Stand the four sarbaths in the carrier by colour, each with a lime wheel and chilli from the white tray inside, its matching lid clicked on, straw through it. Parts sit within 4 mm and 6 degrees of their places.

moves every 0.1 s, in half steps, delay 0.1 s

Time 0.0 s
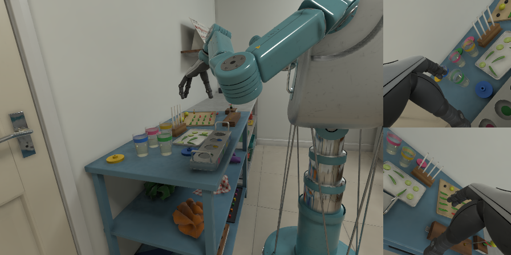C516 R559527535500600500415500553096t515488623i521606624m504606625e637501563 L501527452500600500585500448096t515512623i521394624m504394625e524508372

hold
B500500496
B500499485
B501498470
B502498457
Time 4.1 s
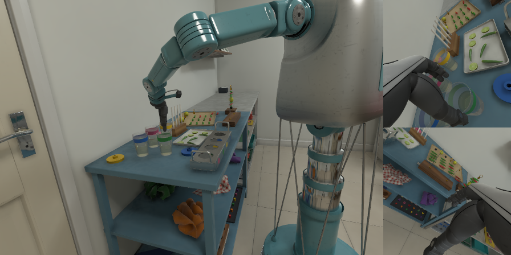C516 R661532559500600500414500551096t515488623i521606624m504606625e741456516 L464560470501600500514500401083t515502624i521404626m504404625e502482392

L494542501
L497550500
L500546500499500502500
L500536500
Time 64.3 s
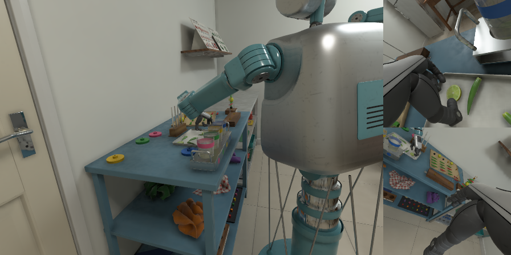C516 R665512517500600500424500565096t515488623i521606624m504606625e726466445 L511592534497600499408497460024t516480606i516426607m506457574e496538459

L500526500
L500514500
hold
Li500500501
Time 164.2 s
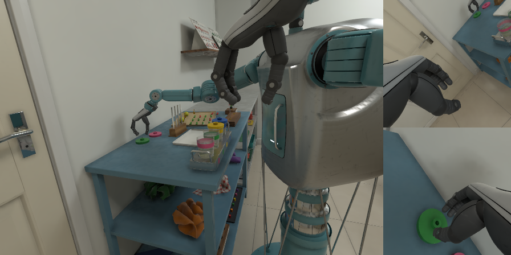C516 R424581519500600500400500503036t515521625i521572625m504572625e520531512 L519512330500600500586500449034t515478624i521429625m505428626e590498279

R500538500
R498524499
R500514500
hold
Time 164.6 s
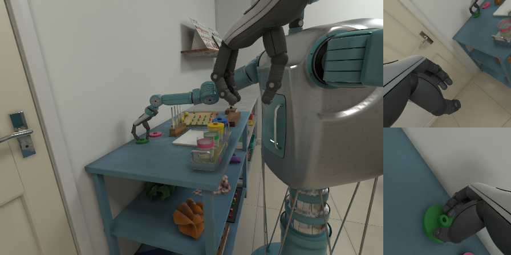C516 R424588518501600499400501503036t515521625i521572625m504572625e519532510 L519512330500600500586500449034t515478624i521429625m505428626e590498279

hold
hold
hold
Rt500506500i500495500m500495500
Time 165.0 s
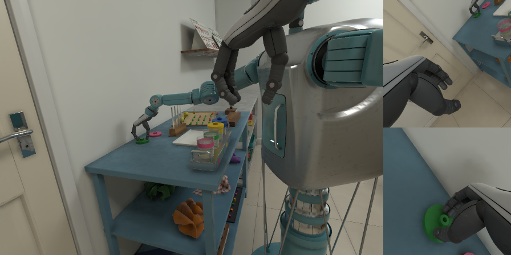C516 R424588518500600499400500503036t515521625i521572625m504572625e519533509 L519512330500600500586500449034t515478624i521429625m505428626e590498279

hold
hold
Rt500506500i500495500m500495500
Rt500505500i500495500m500495500
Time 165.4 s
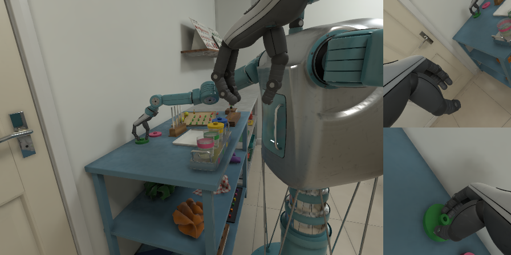C516 R424588518501600500400501503027t515526625i521568625m504568625e519533509 L519512330500600500586500449034t515478624i521429625m505428626e590498279

Rt500505500i500495500m500498500
Rt500506500i500495500m500501500
Rt500506500i500495500
Rt500506500i500499500
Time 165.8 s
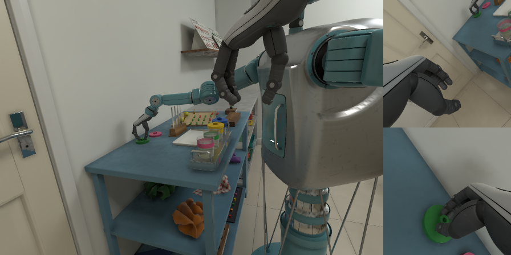C516 R424588519501600500400501503018t515532625i521563626m504566625e519532509 L519512330500600500586500449034t515478624i521429625m505428626e590498279

Rt500503499i500497499m500499500
Rt501509497i500494498m500496499
Rt501513495i499489496m500494498
Rt502515494i499488496
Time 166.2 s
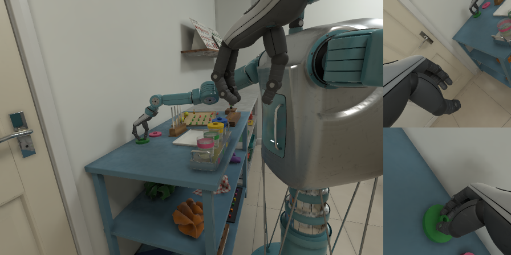C516 R424588519501600500400501503015t515534625i521562626m504565625e519532509 L519512330500600500586500449034t515478624i521429625m505428626e590498279

Rt502515495i499488496m500495498
R503494500
R504478498500496500500
R517464490499490502500
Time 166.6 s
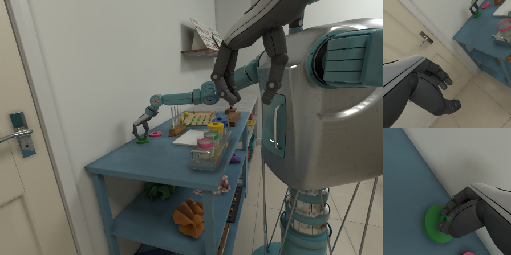C516 R425587518501600500400501503013t515535624i521561625m504564625e519533510 L519512330500600500586500449034t515478624i521429625m505428626e590498279

R538456473499482502500t501510497i500492498m500498500
R560456459500476500500t501511497
R574458449500470500500t501513496i499491497m500497499
R581462447500464500500t502514495i499489496m500495498
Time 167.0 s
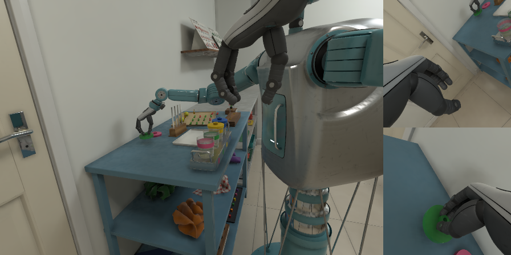C516 R434578512500600500401500488013t515534624i522561626m504564625e527536519 L519512330500600500586500449034t515478624i521429625m505428626e590498279

R581466447498462499500t502515495e555494548
R577468449498464499500 Le496504499
R574472449498464499500
R573474451500462497500
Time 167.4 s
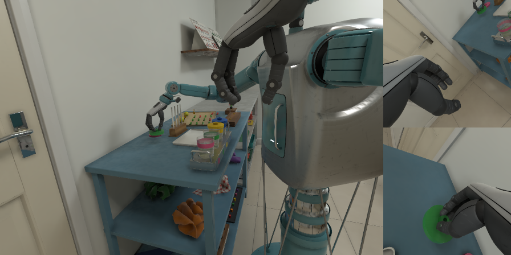C516 R453571500499600500408499460013t515535624i522560625m504564625e542535531 L519512330500600500586500449034t515478624i521429625m505428626e590498279

R572474453498462499500
R571474454498464499500
R569474453498464499500
R569474453498462499500
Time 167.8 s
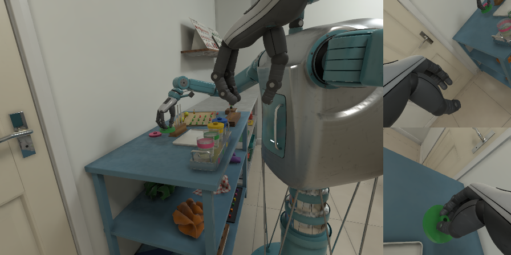C516 R466566491499600500421500439013t515535624i522560625m504564625e547534535 L519512330500600500586500449034t515478624i521429625m505428626e590498279

R569474453498462499500
R569474453498464499500
R569474453498464499500
R573474451500462500500
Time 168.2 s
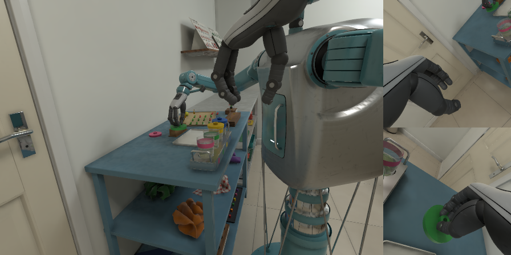C516 R483560480500600500443500418013t515535624i522560625m504564625e552530539 L519512330500600500586500449034t515478624i521429625m505428626e590498279

R574472449500462500500
R577474449498464499500
R581478447500464497500
R582486445501466498500
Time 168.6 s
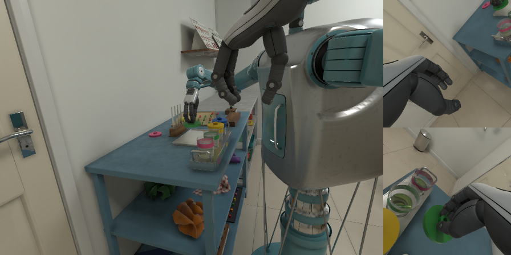C516 R498555470499600500464500407013t515535624i522560625m504564625e553529540 L519512330500600500586500449034t515478624i521429625m505428626e590498279

R579496446500468500500
R565512455498474499500
R544526472498480499500
R522526486498488499500
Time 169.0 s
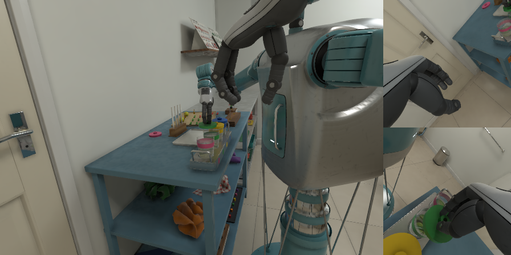C516 R513556460499600500485500401013t515535624i522560625m504564625e553530539 L519512330500600500586500449034t515478624i521429625m505428626e590498279

hold
R501502498
hold
hold
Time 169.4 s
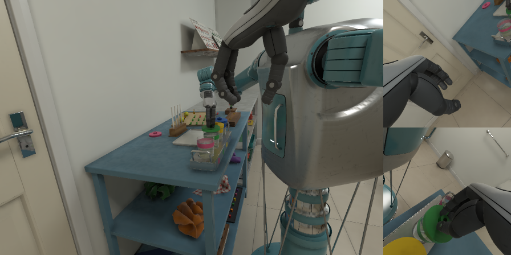C516 R515558459500600500488500401013t515535624i522560625m504564625e554532539 L519512330500600500586500449034t515478624i521429625m505428626e590498279

R499506502498500499500
R499514502498500496500
R500516503498500496500
R500514500
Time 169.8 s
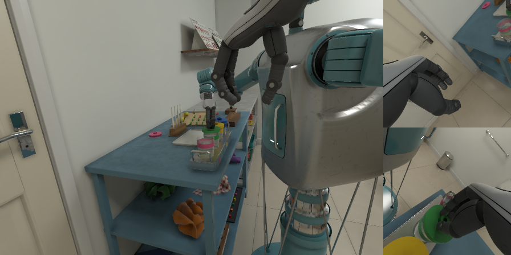C516 R515560459501600499488499401013t515535624i522560625m504564625e554532539 L519512330500600500586500449034t515478624i521429625m505428626e590498279

R500512500
hold
Rt503514496i499488496m501495498
hold
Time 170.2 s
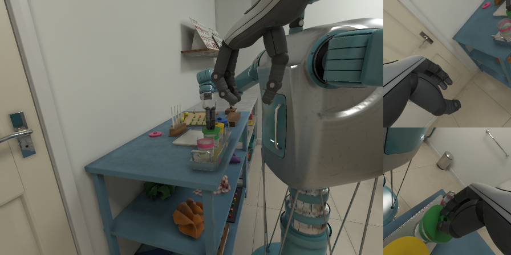C516 R515560459502600499488499401013t515535624i522561625m503564625e555532539 L519512330500600500586500449034t515478624i521429625m505428626e590498279

R502510501
R502498501
R500486500
R500486500
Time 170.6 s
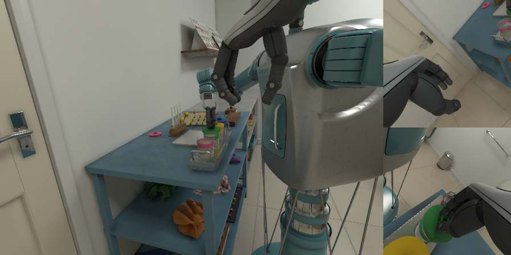C516 R515559459502600499488499401013t516534624i522560625m504564625e554532539 L519512330500600500586500449034t515478624i521429625m505428626e590498279

R500492500
Rt502510497i499492497m500497499
hold
R500502500
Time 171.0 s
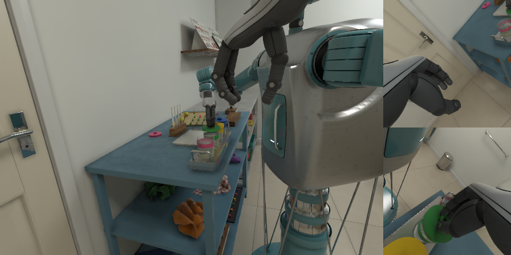C516 R515558459502600498488499401013t516534624i521560625m504563625e554531539 L519512330500600500586500449034t515478624i521429625m505428626e590498279

R500508500499500502500
R499514502500500503500
R499516502
R500514500
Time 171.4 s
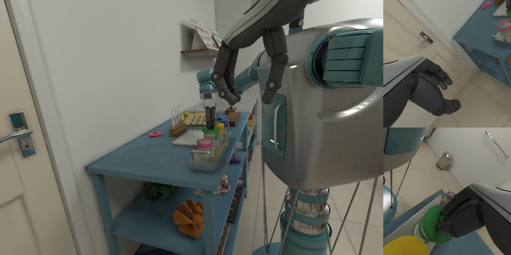C516 R515560459500600498488499401013t516534625i521560625m504564625e555532539 L519512330500600500586500449034t515478624i521429625m505428626e590498279

R500510500t501511496
Rm500498499
Rt501511497
hold
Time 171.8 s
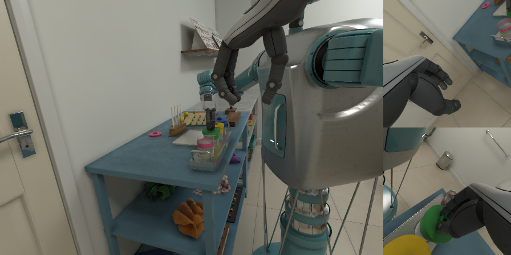C516 R515561459500600499488499401013t516534624i521560625m504563624e556532539 L519512330500600500586500449034t515478624i521429625m505428626e590498279

hold
R500508500
R500516500
R500522500t500511496
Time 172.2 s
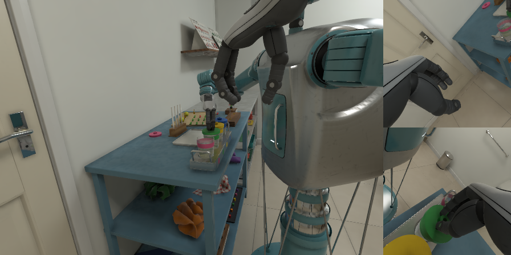C516 R515562459500600499488499401013t516534624i521560625m504563624e556532539 L520512330500600500586500449034t515478624i521429625m505428626e590498279

R499526502t500513495m500497499
R497526500t500515495i499490497
Ri499489497m500496499
R499514502
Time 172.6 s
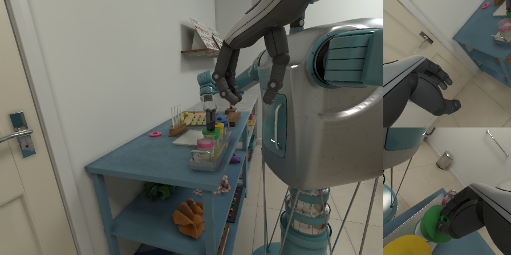C516 R515562459500600499488499401013t516534624i521561625m504563624e556532539 L520512330500600500586500449034t515478624i521429625m505428626e590498279

R499502502
R499494502
R500488500
R501488498
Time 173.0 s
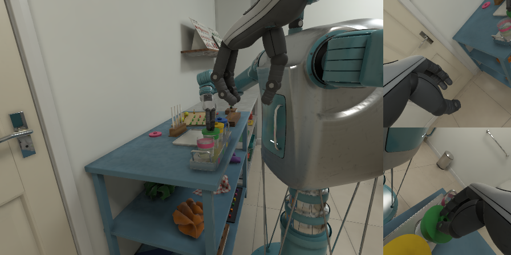C516 R515561459501600499488499401013t515534624i521560626m504563625e555532539 L519512330500600500586500449034t515478624i521429625m505428626e590499279

Rt501510497i500493497m500497499
hold
hold
hold
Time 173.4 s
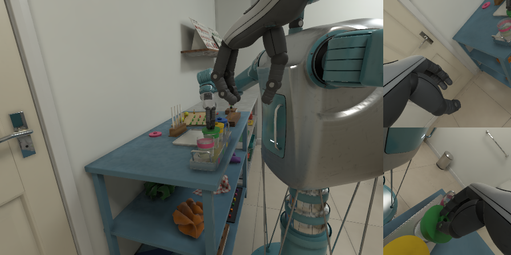C516 R515560459501600499488499401013t515534624i521560625m504564625e555532539 L519512330500600500586500449034t515478624i521429625m505428626e590498279

R498506499t501507498i499496499m500498499
R497514498t500501500i500499500m500499500
Rt500499500i500501500m500501500
Rt500498500i500501500m500502500
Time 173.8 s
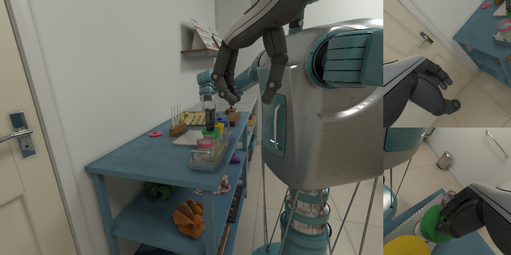C516 R515562459500600498488499401015t515533624i521562626m503564625e555533539 L519512330500600500586500449034t515478624i521429625m505428626e590498279

Rt500498500i500502500m500503500
R497498500t500497500i500503500m500503500
R493480507500504500500t500490500i500508500m500507500
R485464519500510500500t500490500i500508500
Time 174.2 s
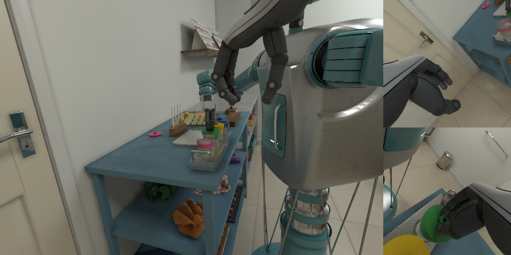C516 R514561459501600499488499401020t515531624i521564625m503567625e555533539 L519512330500600500586500449034t515478624i521429625m505428626e590498279

R462474544500518500500m501504500
R438492569500528500500t500497500m501501500
R427508581500534500500
R426514582500538500500
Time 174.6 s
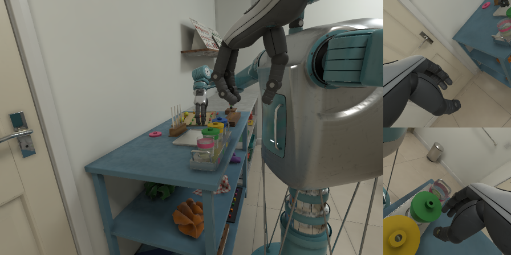C516 R504557470500600498472499404034t515522624i521571626m504572625e557527542 L519512330500600500586500449034t515478624i521429625m505428626e590498279

R430518580500538500500
R432518577502538501500
R434518574502538501500
R436520570502540501500
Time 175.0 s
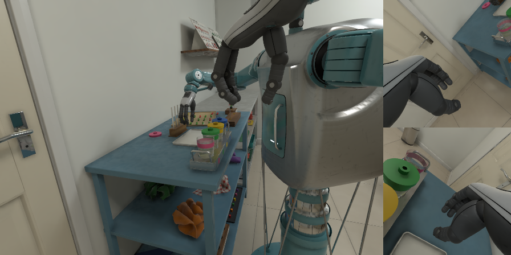C516 R489561487500600498446499416035t515522624i521571626m504572625e561524544 L519512330500600500586500449034t515478624i521429625m505428626e590498279

R438520569502540501500
R438518569502538501500
R438518569502538501500
R438518569500540500500
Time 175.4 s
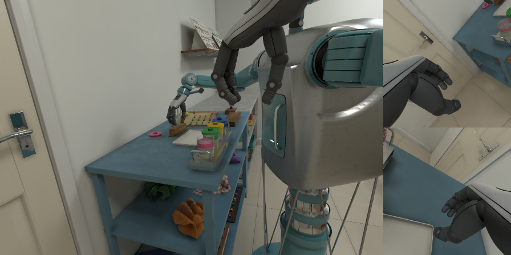C516 R476565502500600499424499435035t515522624i521571626m504572625e560526543 L519512330500600500586500449034t515478624i521429625m505428626e590498279

R438520569500540500500
R436518570502538501500
R435518572502538501500
R433520572503538500500
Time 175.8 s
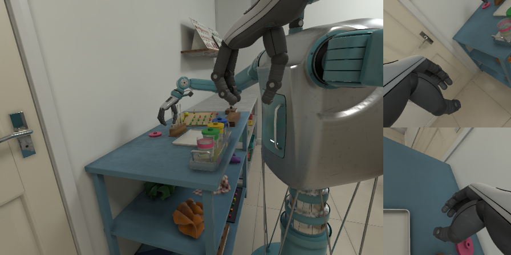C516 R462569517500600498409499459035t515522624i521571626m504572625e554529540 L519512330500600500586500449034t515478624i521429625m505428626e590498279

R431522574503538500500
R427524576502538501500
R429530577502536501500
R434532571502532501500
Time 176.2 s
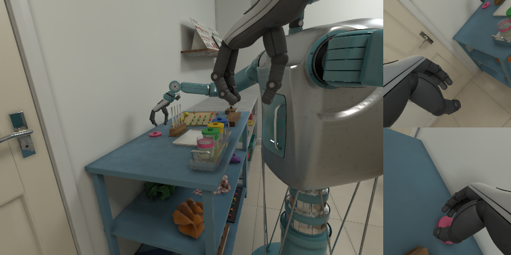C516 R447574534500600499401500486035t515522624i521571626m504572625e543532534 L519512330500600500586500449034t515478624i521429625m505428626e590498279

R449534552502526501500
R464530534503518502500
R483518517
hold
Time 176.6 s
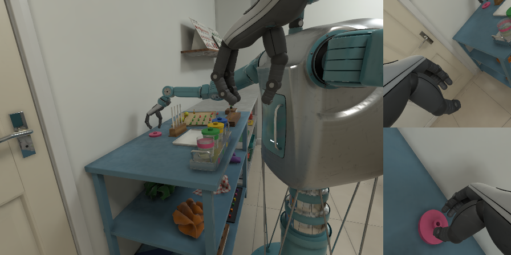C516 R438581544500600499400500503035t515522624i521571626m504572625e530531525 L519512330500600500586500449034t515478624i521429625m505428626e590498279

hold
R498500499
hold
hold
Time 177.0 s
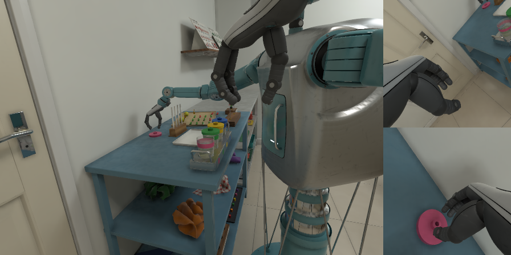C516 R437581544499600500400499503035t515522624i521571626m504572625e530531525 L519512330500600500586500449034t515478624i521429625m505428626e590498279

R500518500t500499500i500501500
R502536501500500497500
R503538500
R500526500
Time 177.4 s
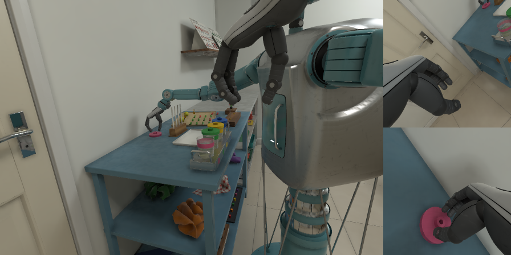C516 R438586544501600500400501503035t515522624i521572626m504572625e529532523 L519512330500600500586500449034t515478624i521429625m505428626e590498279

R500514500
hold
R500502500
hold
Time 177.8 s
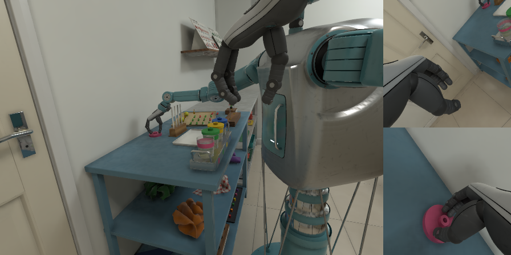C516 R438588544500600500400500503036t515522624i521572625m504572625e529533522 L519512330500600500586500449034t515478624i521429625m505428626e590498279

hold
hold
Rt500505500i500495500m500496500
hold
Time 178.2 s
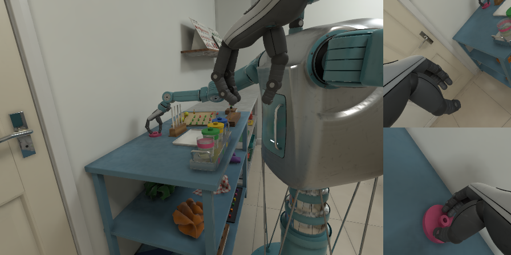C516 R438588544500600500400500503036t515522624i521572625m504572625e529533522 L519512330500600500586500449034t515478624i521429625m505428626e590498279

Rt500505500i500495500m500496500
Rt500504500i500494500m500496500
Rt500504500i500494500m500496500
Rt500504500i500494500m500496501
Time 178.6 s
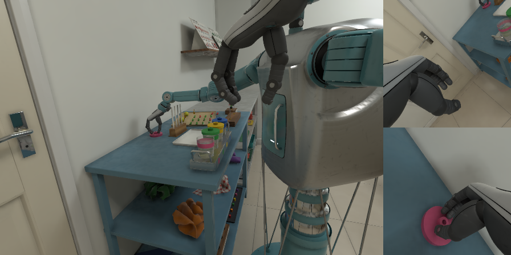C516 R438588544500600500400500503025t515527624i521567626m504567625e529533522 L519512330500600500586500449034t515478624i521429625m505428626e590498279

Rt500499500i500493500m500496501
Ri500493499m500495500
Ri500493500m500494500
Ri500493500m500494500
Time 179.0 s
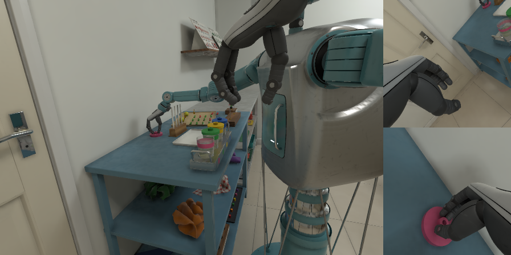C516 R438588544500600500400500503019t515527625i522560626m504561626e529533522 L519512330500600500586500449034t515478624i521429625m505428626e590498279

Ri500499500m500495500
Rm500494500
Rt500503499i499497499m500499499
Rt500510498i499492498m500498499
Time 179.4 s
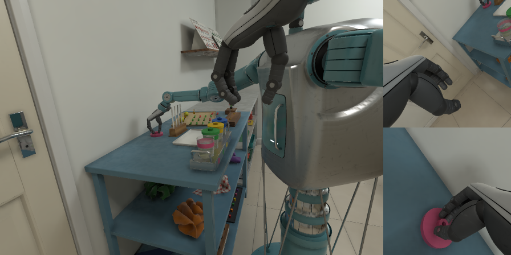C516 R438588544500600500400500503017t515525625i522557626m504556626e529533522 L519512330500600500586500449034t515478624i521429625m505428626e590498279

Rt501516496i499488497m500497498
Rt501519495i499488495m500495497
Ri499491496m500494497
Rt501515496i499493497
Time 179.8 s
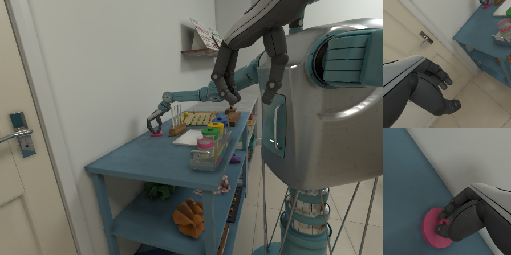C516 R438588544500600500400501503011t516528624i521552625m504556625e529533522 L519512330500600500586500449034t515478624i521429625m505428626e590498279

R501492498t500512497i500495498
R502474497500498500500
R510456485500494500500m501494498
R522442464499486502500
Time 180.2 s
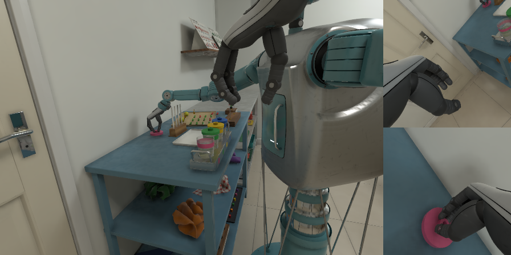C516 R438585543501600500400501502011t515528624i521552625m504557625e530532523 L519512330500600500586500449034t515478624i521429625m505428626e590498279

R537442443499480502500e555498543
R548450424500476500500t501514497i499494498m500493497e558496543
R556460412500474500500t501516496i499493497m500492496
R558466409498472499500i499492497
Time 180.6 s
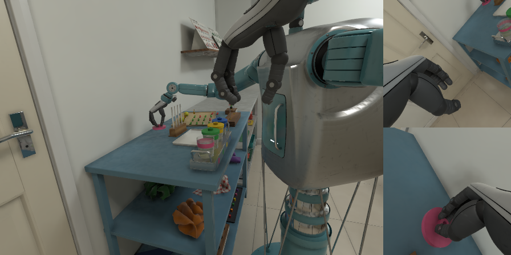C516 R447573530500600501401500487011t515529624i522552625m504557626e540532532 L519512330500600500586500449034t515478624i521429625m505428626e590498279

R558470409498470499500
R560474407498468499500
R560476407498468499500
R560476407498468499500
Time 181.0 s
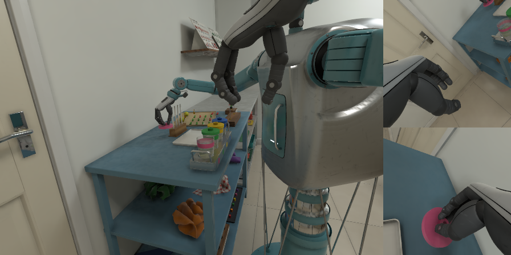C516 R459567511500600501406500466010t515529624i522551625m504557626e549531537 L519512330500600500586500449034t515478624i521429625m505428626e590498279

R560476407498468499500
R560476407498466499500
R558474406498466499500
R558474406498466499500
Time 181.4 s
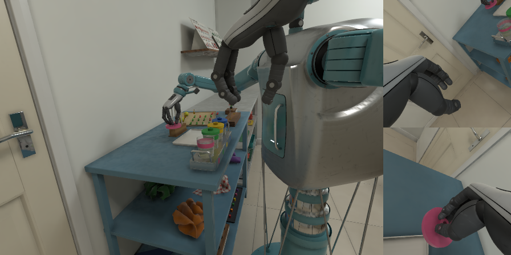C516 R472562491500600501417500444010t515529624i522551625m504557626e553530539 L519512330500600500586500449034t515478624i521429625m505428626e590498279

R558476406498468499500
R560478407498468499500
R560476407498468499500
R558476409498470499500
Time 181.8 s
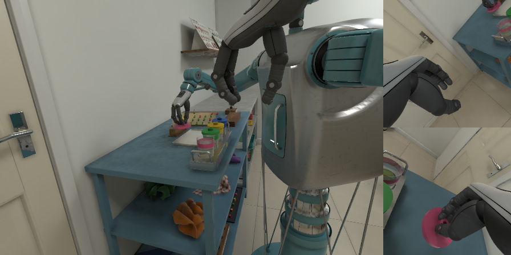C516 R485557471500600500433500426010t515529624i522551625m504557626e550531537 L519512330500600500586500449034t515478624i521429625m505428626e590498279

R558480409500470500500
R560484407500472500500
R558492409498474499500
R557502411498476499500
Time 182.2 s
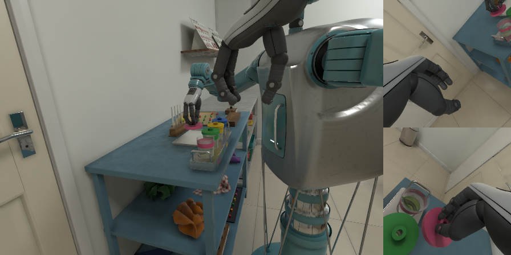C516 R498553451499600501450500413010t515529624i522551625m504557626e541535531 L519512330500600500586500449034t515478624i521429625m505428626e590498279

R546516427500480500500
R530528453500486500500t500511497i499497499m501493497
R516528477498492499500
R506516492498496499500
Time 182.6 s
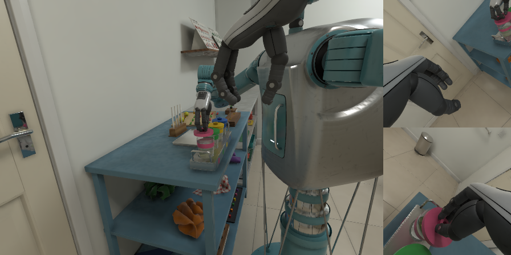C516 R507557438499600501461500408011t515529624i521552625m504557626e534541522 L519512330500600500586500449034t515478624i521429625m505428626e590498279

hold
Ri499495498
hold
R501502498499500502500
